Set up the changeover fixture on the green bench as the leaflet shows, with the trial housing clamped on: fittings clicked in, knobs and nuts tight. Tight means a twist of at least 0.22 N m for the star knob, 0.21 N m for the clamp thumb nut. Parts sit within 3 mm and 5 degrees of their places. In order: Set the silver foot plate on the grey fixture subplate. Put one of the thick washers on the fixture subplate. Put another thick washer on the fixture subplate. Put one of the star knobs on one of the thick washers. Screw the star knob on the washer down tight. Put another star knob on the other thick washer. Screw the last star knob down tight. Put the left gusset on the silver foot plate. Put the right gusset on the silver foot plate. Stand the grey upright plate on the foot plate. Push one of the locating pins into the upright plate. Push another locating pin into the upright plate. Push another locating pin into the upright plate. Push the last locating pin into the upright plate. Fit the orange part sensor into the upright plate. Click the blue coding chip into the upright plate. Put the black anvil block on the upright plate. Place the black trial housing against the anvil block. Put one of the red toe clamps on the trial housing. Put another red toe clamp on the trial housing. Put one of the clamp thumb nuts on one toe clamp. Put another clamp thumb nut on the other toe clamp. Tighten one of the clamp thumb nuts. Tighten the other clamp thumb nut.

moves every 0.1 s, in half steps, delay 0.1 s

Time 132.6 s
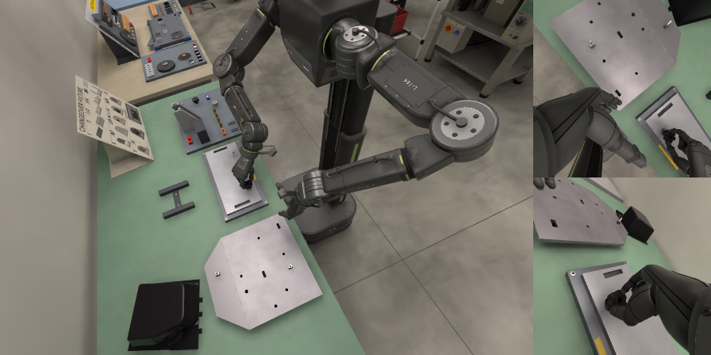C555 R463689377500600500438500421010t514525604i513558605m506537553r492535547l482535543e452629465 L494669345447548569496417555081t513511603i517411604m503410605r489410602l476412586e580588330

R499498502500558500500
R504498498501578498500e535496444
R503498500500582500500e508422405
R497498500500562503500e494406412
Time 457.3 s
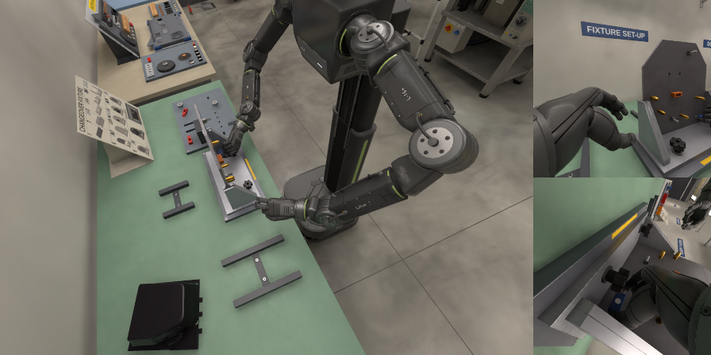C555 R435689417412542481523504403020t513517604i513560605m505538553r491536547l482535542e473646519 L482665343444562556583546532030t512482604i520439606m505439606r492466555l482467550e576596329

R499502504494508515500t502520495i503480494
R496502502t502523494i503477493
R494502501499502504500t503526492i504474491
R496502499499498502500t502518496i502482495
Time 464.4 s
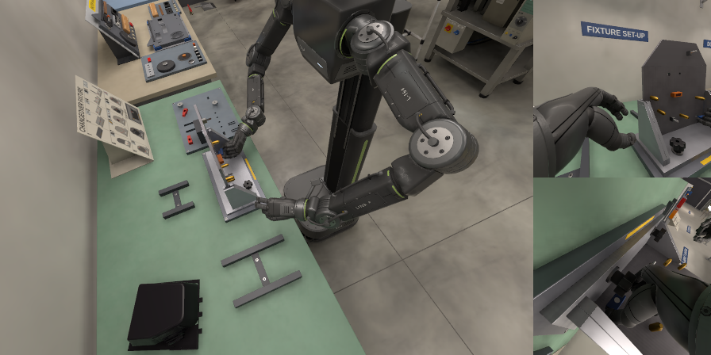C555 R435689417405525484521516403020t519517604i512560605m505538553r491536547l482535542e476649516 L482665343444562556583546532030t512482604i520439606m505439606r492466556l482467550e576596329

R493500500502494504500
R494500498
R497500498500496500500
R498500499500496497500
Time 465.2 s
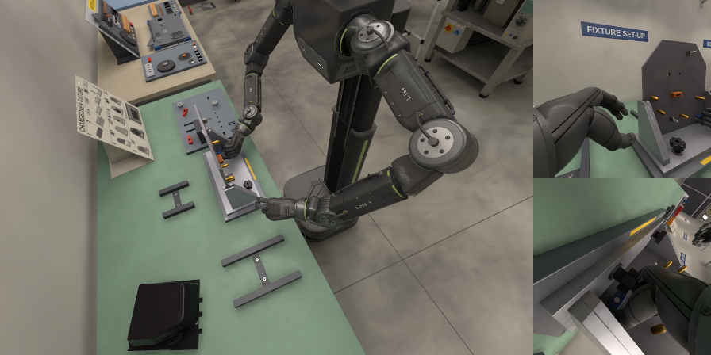C555 R434689416406527479526517405020t519516604i512560605m505538553r491536547l482535542e474647517 L483665343444562556583546532030t512482604i520439606m505439606r492466555l482467550e576596329

R496496502505494489500t501515497i502486497
R496496502506496495500t500517496i502484496
R496496502508498499500t500520495i503481494
R496498502507498497500t499522494i503479493
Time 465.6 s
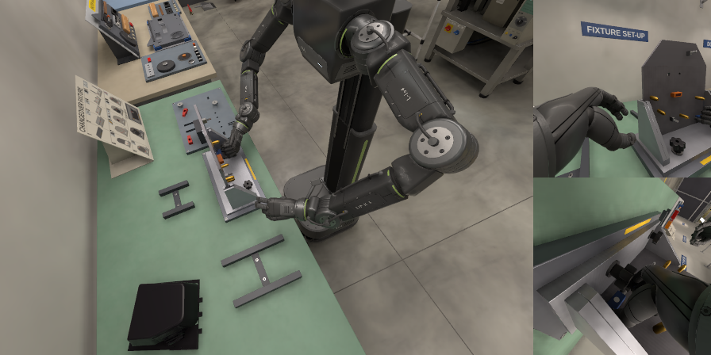C555 R433688416409533477530519407019t521517604i512559605m505538553r491536547l482535542e470644517 L482665343444562556583546532030t512482604i520439606m505439606r492466555l482467550e576596329

R494498501t499524493i504476492
R494498501500498497500i504477492
R493498503495500497500t498524493
hold
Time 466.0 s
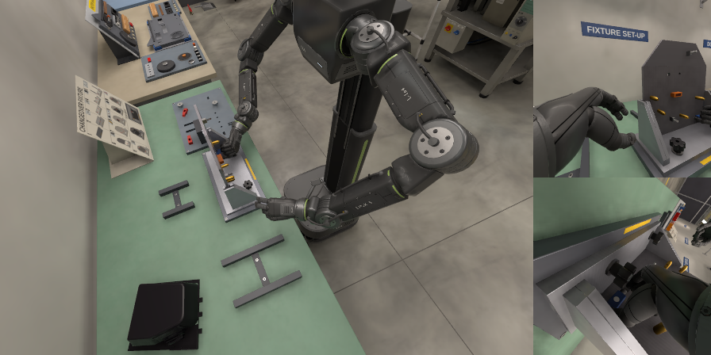C555 R433688415409535477532520407018t522518604i512559605m505538553r491536547l482535542e469643517 L483665343444562556583546532030t512482604i520439606m505439606r492466555l482467550e576596329

hold
hold
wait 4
R498500503499502502500
R500500503499504502500t496524493i504476492
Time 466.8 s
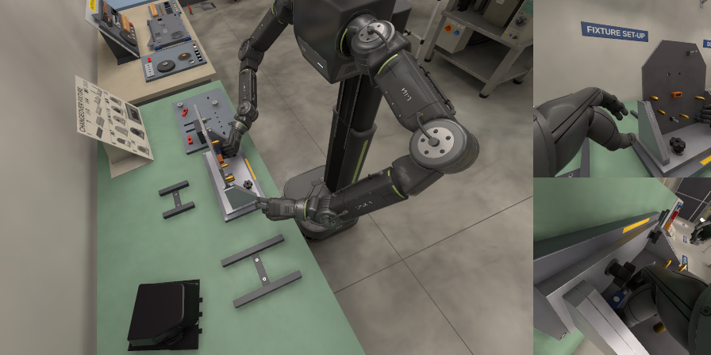C555 R433688415410536477531518407018t522518604i512559605m505538553r491536547l482535542e469643517 L483665343444562556583546532030t512482604i520439606m505439606r492466555l482467550e576596329

R503500502500506500500
R503500502502506501500
R504498501506506502500
R503498500510502503500t498516496i503483495
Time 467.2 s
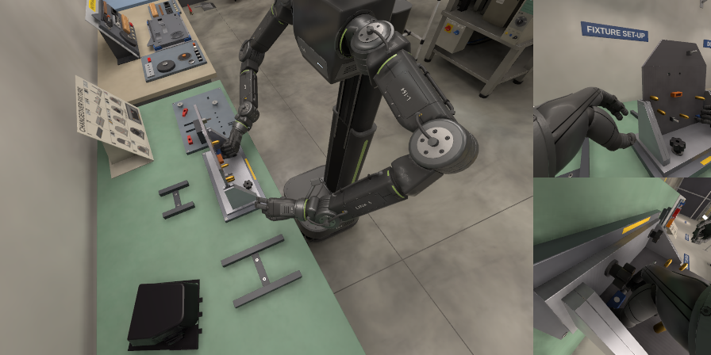C555 R433688416409535479529519406018t520518604i512559605m505538553r491536547l482535542e470644517 L482665343444562556583546532030t512482604i520439606m505439606r492466556l482467550e576596329

R500498500510498500500t497508499i502490498
R496498502507494500500
R493498503503494500500t498513498i502487497
R493498503498494499500t499517497i502485496
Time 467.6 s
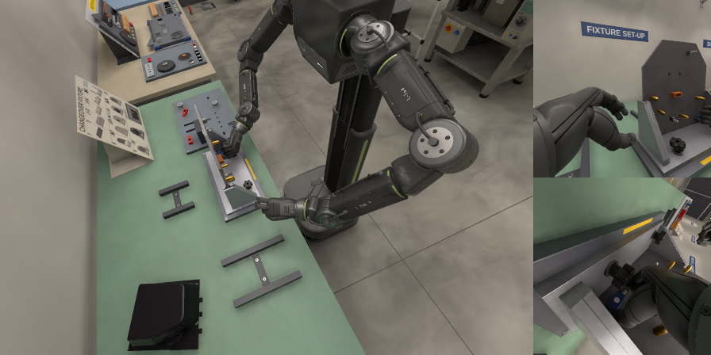C555 R434688415409536481529524407020t519516605i512559605m505538553r491536547l482535542e468643516 L482665343444562556583546532030t512482604i520439606m505439606r492466555l482467550e576596329

R493498503496496499500t499519495i502482494
R493500503494498498500t499522494i503480493
Rt499524493i504478492
R494500501t499525493i504477492
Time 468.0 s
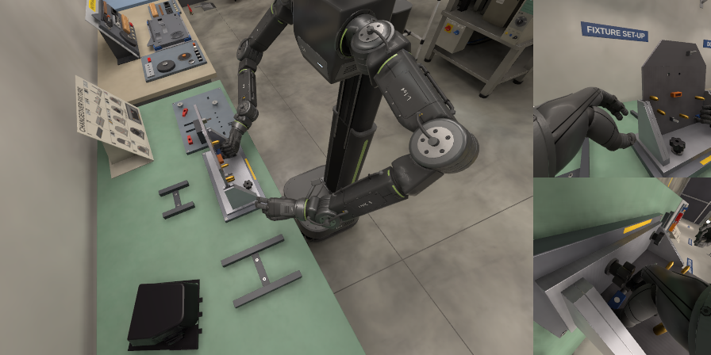C555 R433688415409536478531522408019t520517604i512559605m505538553r491536547l482535542e468642517 L483665343444562556583546532030t512482604i520439606m505439606r492466555l482467550e576596329

hold
hold
hold
hold
hold
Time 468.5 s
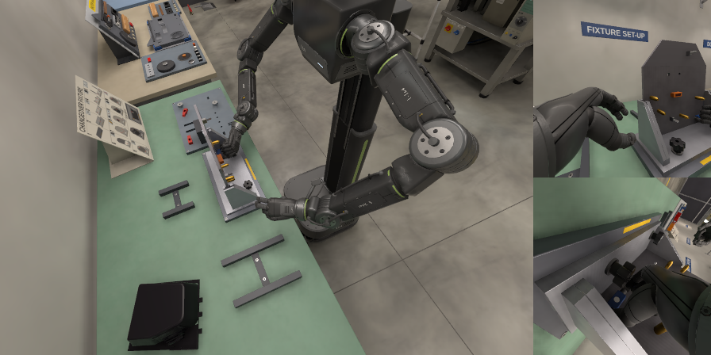C555 R433688415410536478531521408019t521517604i512559604m505538553r491536547l482535542e468642517 L483665343444562556583546532030t512482604i520439606m505439606r492466555l482467550e576596329

R499498502499502502500
R502500501500506503500
R504500501500508503500
R504500501502508504500
R504498501t497521494i503480493
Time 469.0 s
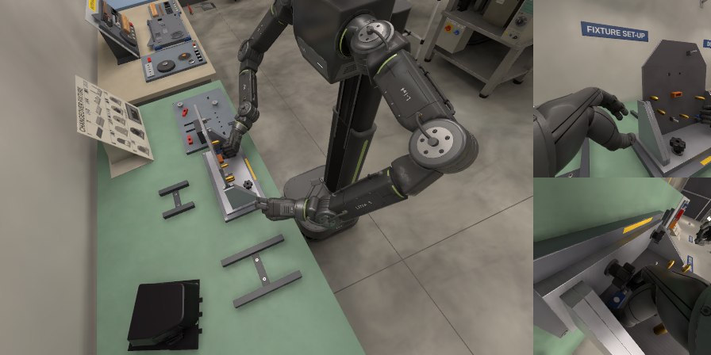C555 R433688415409535480528522407019t521517605i512559604m505538553r491536547l482535542e469643516 L482665343444562556583546532030t512482604i520439606m505439606r492466556l482467550e576596329

R502498501502498501500t496513497i502487497
R499498502500494500500t496510498i501491498
R496498502498490499500
R494498501497492498500t498514497i502488497
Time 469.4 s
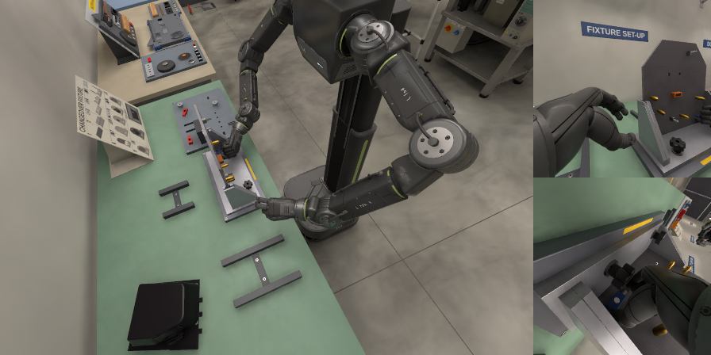C555 R433688415408535480529523407020t520516604i512559605m505538553r491536547l482535542e469643516 L482665343444562556583546532030t512482604i520439606m505439606r492466556l482467550e576596329

R492500501495496497500t498517496i502485496
Rt498520495i503483495
Rt498522495i503481494
Rt499524494i504478493
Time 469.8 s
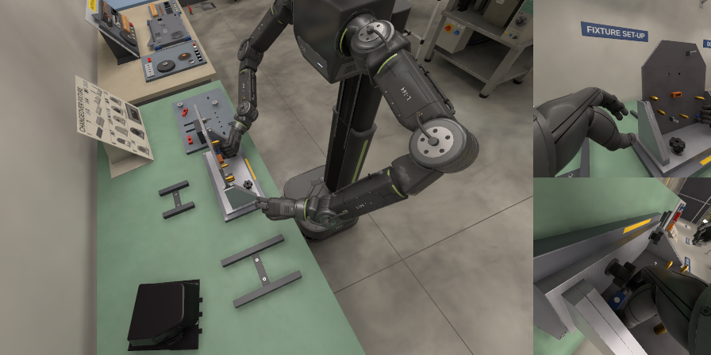C555 R433688415410536477532521407019t520516604i512559604m505538553r491536547l482535542e468643517 L483665344444562556583546532030t512482604i520439606m505439606r492466556l482467550e576596329

Rt499525493i504477492
hold
hold
hold
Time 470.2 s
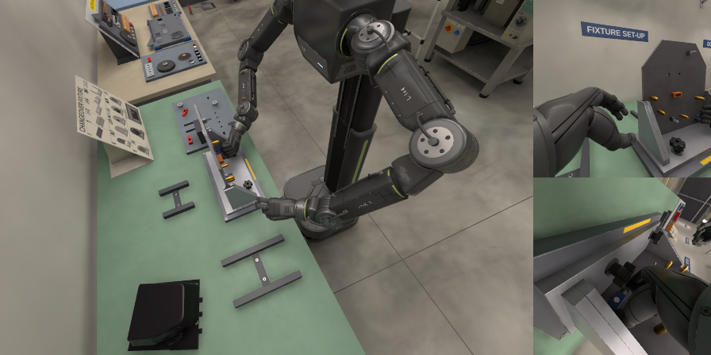C555 R433688415410536477532521407019t520516604i512558604m505538553r491536547l482535542e468643517 L483665343444562556583546532030t512482604i520439606m505439606r492466555l482467550e576596329

R496498502502496501500t499529490i505474489
R496498502502494501500t499530490i505473489
R492498501503494502500
R490498500503496502500
R488498499
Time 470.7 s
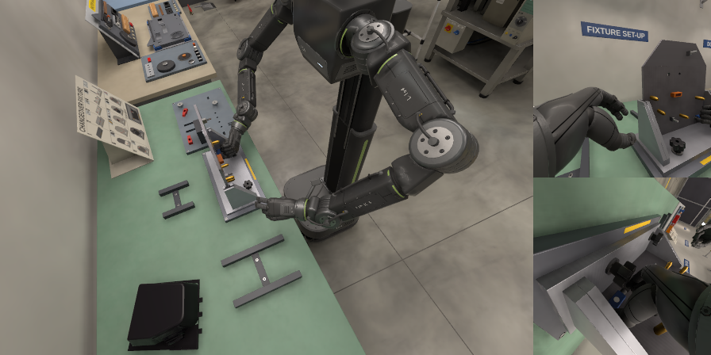C555 R433688415410536475534522408019t521517604i512558604m505538553r491536547l482535542e468642517 L483665343444562556583546532030t512482604i520439606m505439606r492466556l482467550e576596329

R487498498502498501500t496530490i505473489
R487500498502498501500
hold
R492500501498498499500
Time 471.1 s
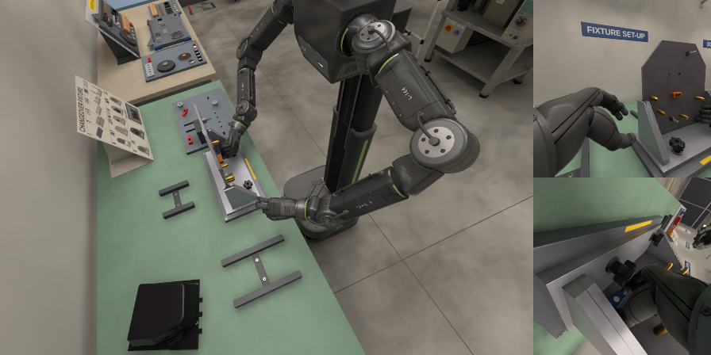C555 R433688415410535475534523409018t523517604i512558604m505538553r491536547l482535542e467641517 L483665344444562556583546532030t512482604i520439606m505439606r492466555l482467550e576596329

R497500505494500498500
hold
R498500503
R498500503
